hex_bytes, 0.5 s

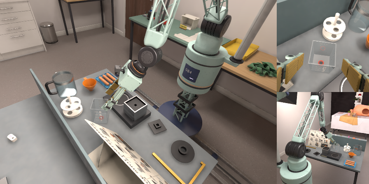R -119 594 580, -57 82 2, 3 0 100, 105. Camera 767, 5 68 74, 100 -7 0

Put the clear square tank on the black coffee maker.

80D7F298D800800800676
